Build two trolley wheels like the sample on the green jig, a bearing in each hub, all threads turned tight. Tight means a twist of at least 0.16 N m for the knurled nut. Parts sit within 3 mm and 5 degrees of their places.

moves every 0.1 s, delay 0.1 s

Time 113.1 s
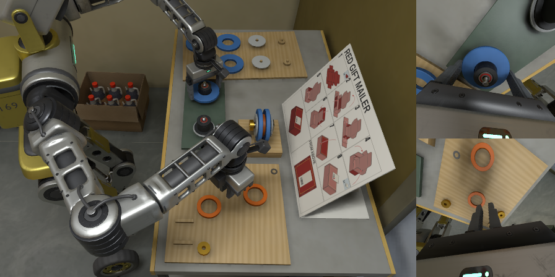C554 R514698349500600500564500423014e457646305 L499722457500600500414500449096e450648507

hold
hold
hold
L501496500
L501490500
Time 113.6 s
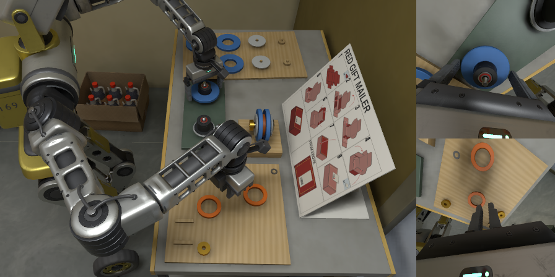C554 R514698349500600500564500423014e457646305 L499722457500600500414500449109e450649507

L500479503500499500500
L499467509500497500500
L498468523500495500500
L496481539500494500500e482487526
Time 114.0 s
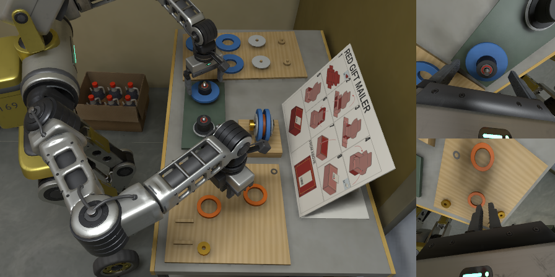C554 R514698349500600500564500423014e457646305 L499714459500600500415500447109e449644509

L495495551500494501500e479495530
L495503555500494501500e477499530
L495507556500493500500e476504529
L495507556500493500500e476506527
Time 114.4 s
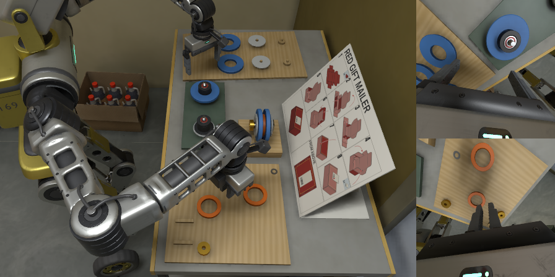C554 R514698349500600500564500423014e457646305 L497709479500600500420500440109e440641521

L494507555500494500500e476505524
L495507555501494500500
L495506555501494500500
L495506556500494500500
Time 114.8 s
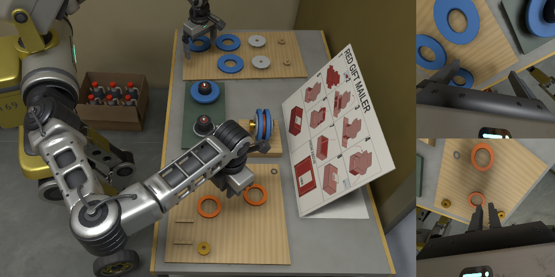C554 R514698349500600500564500423014e457646305 L495712503500600500427500432109e430643532

L496509552500494500500
L496515545500494500500
L497518533500495500500
L498517518501497500500
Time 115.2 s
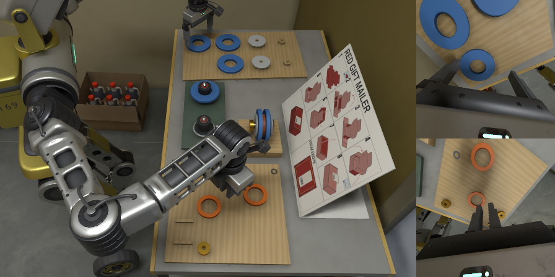C554 R514698349500600500564500423014e457646305 L493716525500600499433500426109e423647537

L500512506501498500500
hold
hold
hold
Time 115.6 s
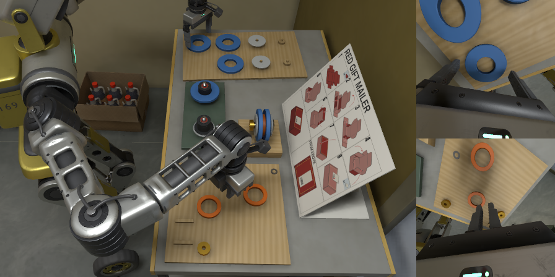C554 R514698349500600500564500423014e457646305 L492722530500600500436500423109e422649537

hold
L499503500
L499507500
L499511500
L500513500
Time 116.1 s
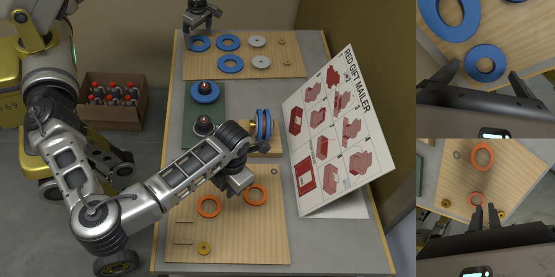C554 R514698349500600500564500423014e457646305 L492723529500600500436500424109e422650537

L500511500
L500507500
L500503500
hold
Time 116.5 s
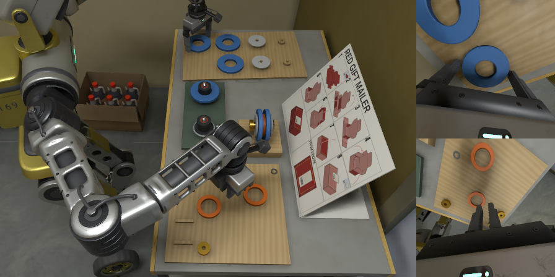C554 R514698349500600500564500423014e457646305 L492727530500600500436500423109e423652537

hold
L500500500500500500482
hold
hold
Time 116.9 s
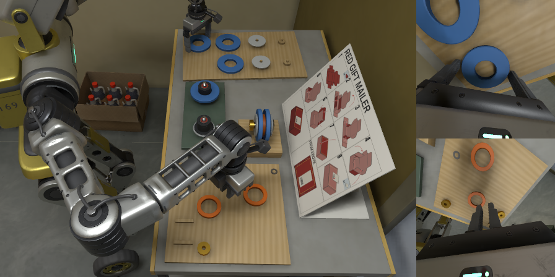C554 R514698349500600500564500423014e457646305 L492728530500600500436500423096e423652537

hold
hold
L500500500500500500493
L500500500500500500504
hold
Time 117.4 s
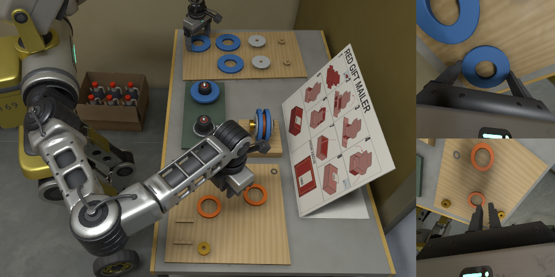C554 R514698349500600500564500423014e457646305 L492728530500600500436500423096e423652537

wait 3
L501494500
L500487498
L497478487
L493474475e497483501
L490475463
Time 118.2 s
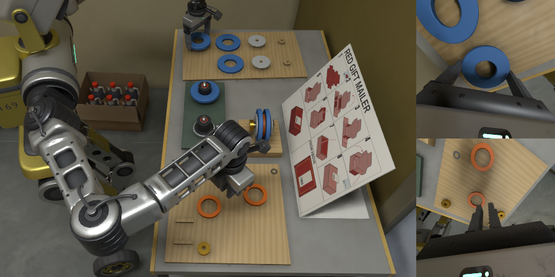C554 R514698349500600500564500423014e457646305 L491723527500600500436500423096e422650538

L487480455
L487484450
L487486449
L487488448
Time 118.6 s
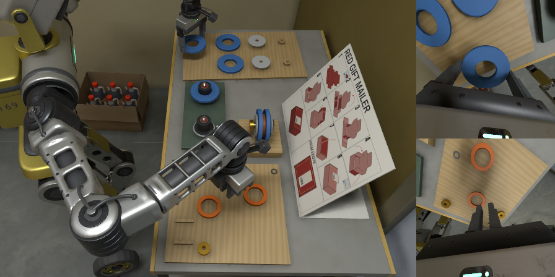C554 R514698349500600500564500423014e457646305 L487714509501600501436501423096e422644537

L488489448
L491490448e519490484
L494491447e523490480
L499493446e527492475
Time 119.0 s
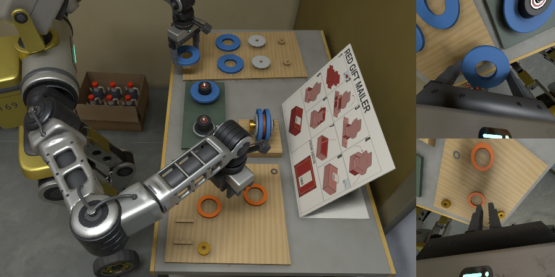C554 R514698349500600500564500423014e457646305 L482709487500600501436501423096e428640532

L503495446e529493470
L508496447
L512496448
L515498448
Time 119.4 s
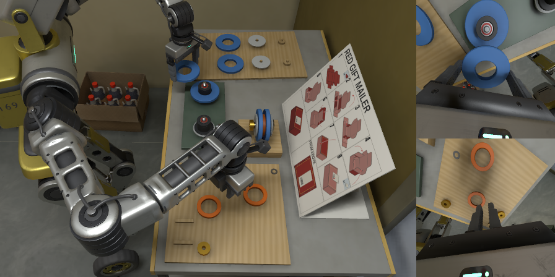C554 R514698349500600499564500423014e457646305 L483706464500600501436501423096e440637520

L518500449
L519500450
L518500452
L516500457
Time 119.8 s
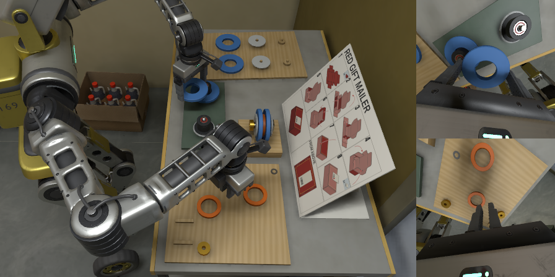C554 R514698349500600500564500423014e457646305 L490706442500600501436500423096e452638501

L514500464
L511499472
L508499478
L506500485
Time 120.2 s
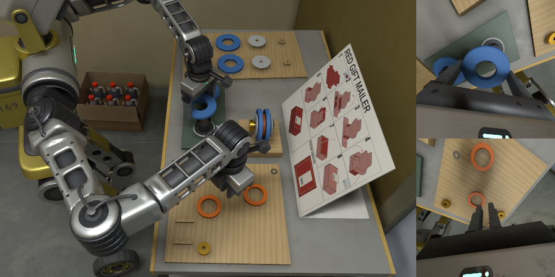C554 R514698349500600500564500423014e457646305 L496706426500600500436500423096e456641485

L505500489
L503500493
L502499496
hold
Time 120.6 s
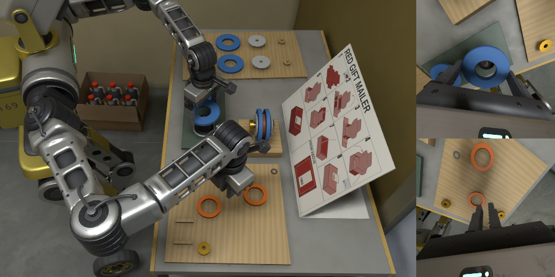C554 R514698349500600500564500423014e457646305 L498706420500600500436500423096e457642479

hold
hold
L500503500
L500507500
L500511501
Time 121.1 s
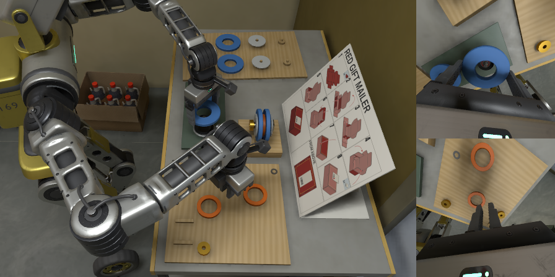C554 R514698349500600500564500423014e457646305 L499706420500600500436500423096e457642478

L500513501
L500512501
L500509500500502500500
L500507500500508500500
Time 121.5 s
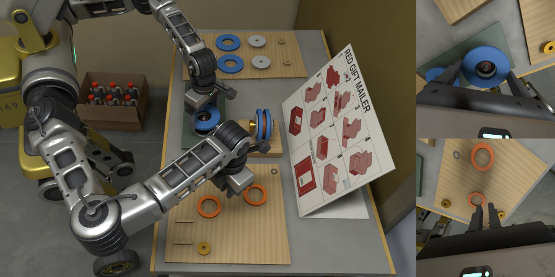C554 R514698349500600500564500423014e457646305 L499711420500600500436500424096e458644478

L500508500500515500500
L500510500500516500500
L500514500500514500500
L500515500500512500500
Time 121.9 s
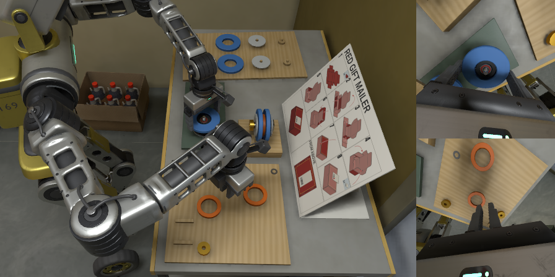C554 R514698349500600500564500423014e457646305 L499715420500600500423500436096e458647478

L500515500500511500500
L500511500500507500500
L500507500
L500503500
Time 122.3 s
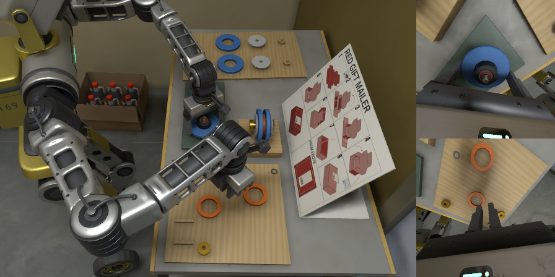C554 R514698349500600500564500423014e457646305 L499721420500600500414500448096e458651478

hold
hold
R496502502500500500540 L500501500500500500514
R491505504500500500540 L500500500
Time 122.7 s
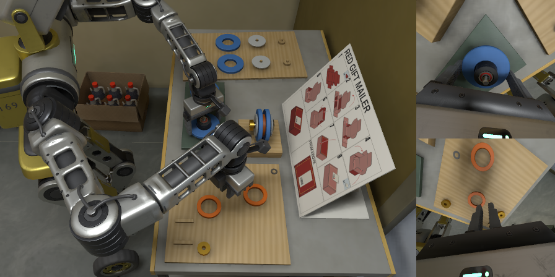C554 R514698349500600500564500423015e457646305 L499722420500600500414500448099e458651478

R482511507500500500540 L500494500
R476518509500500500526 L499486501
R479528508 L493479511500498500500
R487535506 L485475523500497500500
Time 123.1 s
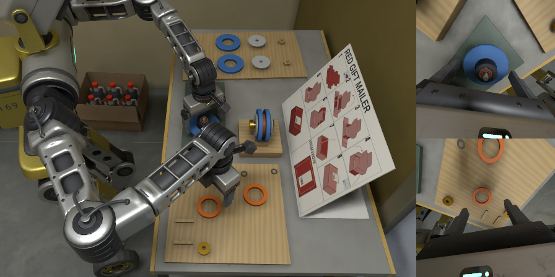C554 R506704352500600499564499423080e454648303 L498718421500600500414500448110e458649478

R493537503 L479476535499496500500e490475543
R496533501 L474480542500495500500e486479548
R498524501 L471484545500494501500e481482550
R500515501 L471486546500495501500
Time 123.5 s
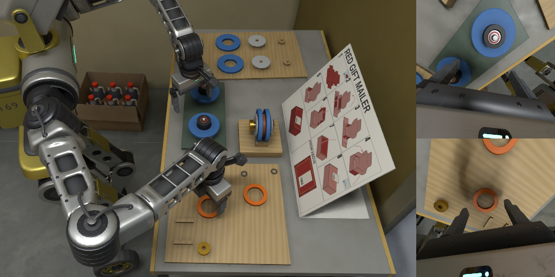C554 R503719353500600499564500423080e453651303 L488708436501600500418501443110e454640495

R500508500 L471488547500495501500
L470489547500495501500
L470489547501495501500
L471489547501495501500
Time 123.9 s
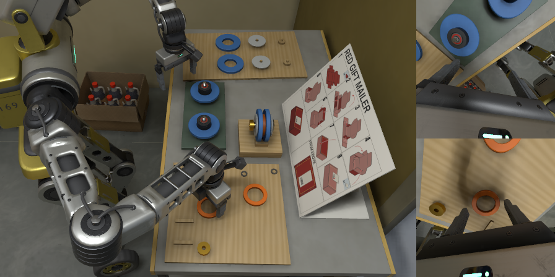C554 R503722353500600500564500423080e454651303 L476703456500600499422500437110e443635516

L471490547500495500500
L471490547500495500500
L471491546501495501500e453499532
L472491545501495501500
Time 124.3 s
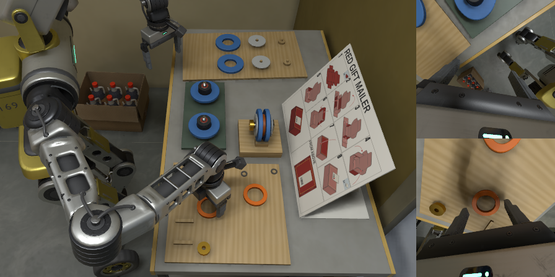C554 R503722353500600500564500423080e454651303 L463699476501600499427500431110e425634533

L473493543500495501500
L473495543500495501500
L475498540500496501500
L478501535501496501500
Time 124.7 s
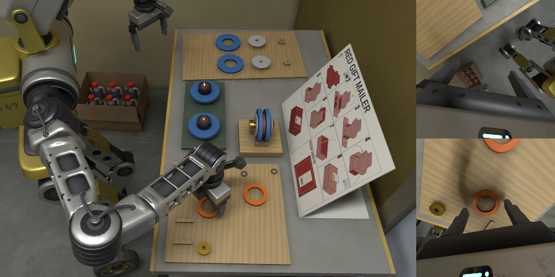C554 R503722353500600500564500423080e454651303 L452696494500600499433500426110e403637544

L485505525501497500500
L491508514
L496506506
hold
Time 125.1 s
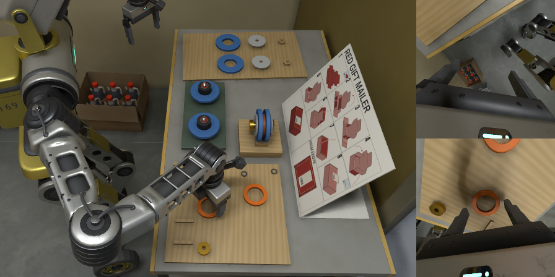C554 R503722353500600500564500423080e454651303 L446698503500600500435500424110e389643547

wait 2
R500503500
R500506500 L500500500500499500500
R500510499e501497502
R499512499
